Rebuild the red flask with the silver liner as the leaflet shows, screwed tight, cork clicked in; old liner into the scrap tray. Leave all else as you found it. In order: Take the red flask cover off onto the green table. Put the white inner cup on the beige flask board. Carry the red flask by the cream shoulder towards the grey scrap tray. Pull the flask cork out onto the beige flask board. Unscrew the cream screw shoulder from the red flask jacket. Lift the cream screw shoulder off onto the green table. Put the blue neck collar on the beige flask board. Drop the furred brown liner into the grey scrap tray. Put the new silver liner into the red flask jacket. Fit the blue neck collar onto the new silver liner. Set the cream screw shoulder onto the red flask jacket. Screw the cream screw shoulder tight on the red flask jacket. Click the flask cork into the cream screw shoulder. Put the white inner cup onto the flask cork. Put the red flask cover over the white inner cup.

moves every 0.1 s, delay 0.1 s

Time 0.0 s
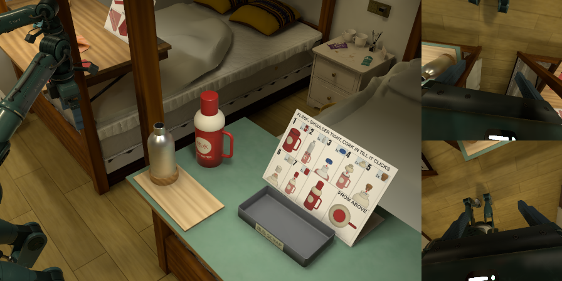C539 R399679500500600501555501416110e367660442 L367687587500600500445500583110e297658582

hold
R500498500 L500498500
R500494500e500494500 L500494500e500494500
R500489500e500488500 L500489500e500488500
R500484500e500483499 L500484500e499482501
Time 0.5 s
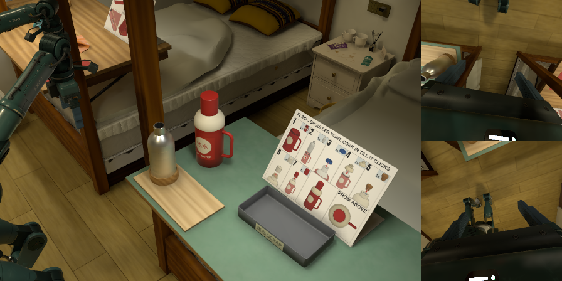C539 R399677500500600501555501416110e367660442 L367686587500600500445500583110e297657582

R500479500e500480500 L500479500e500480500
R500474500e499477502 L500474500e502479499
R500473500e499477503 L500473500e502479498
R500476500e500478501 L500477500e501479499
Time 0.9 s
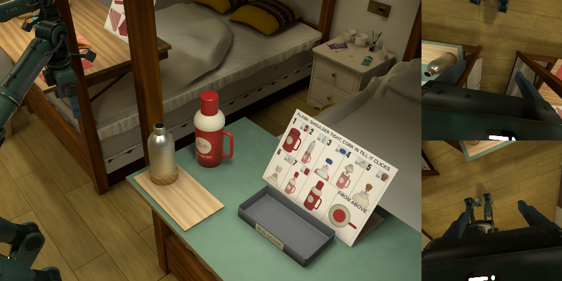C539 R399668500500600501555501416110e367651442 L367676587500600500445500583110e297649582

R500479500e500479500 L500479500e500479500
R500480500e500479500 L500479500e500479500
R500480500e500479499 L500480500e500479500
R500479500e500479500 L500480500e500479500
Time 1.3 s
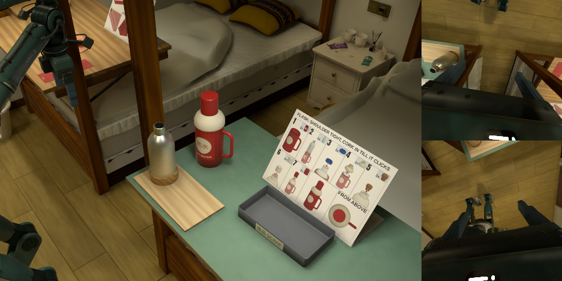C539 R399658500500600501555501416110e367642443 L367666587500600500445500583110e297640582

R500480500e500479499 L500480500e499479501
R500480500e500479499 L500479500e500479500
R500479500e500479500 L500479500e500479500
R500478500e500479500 L500478500e500479500
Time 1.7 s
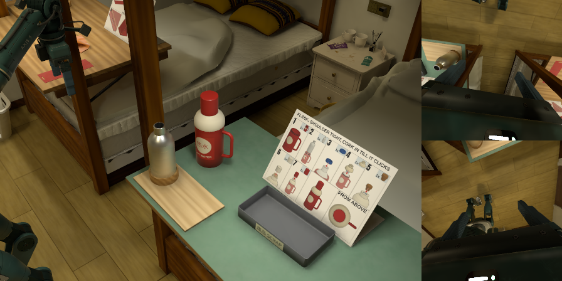C539 R399650500500600501555501416110e367633442 L367658587500600500445500583110e297631582

R500479500e500479500 L500479500e500479500
R500480500e500479499 L500480500e500479500
R500480500e500479499 L500480500e500479500
R500478500e500479500 L500478500e500479500
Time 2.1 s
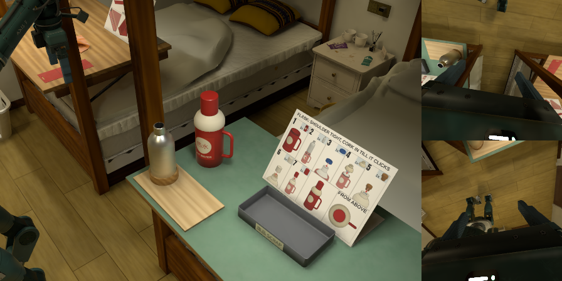C539 R399641500500600501555501416110e367624443 L367649587500600500445500583110e297622582

R500479500e500479500 L500479500e500479500
R500480500e500479500 L500480500e500479500
R500482500e501480498 L500482500e499479501
R500486500e501482496 L500486500e497479502
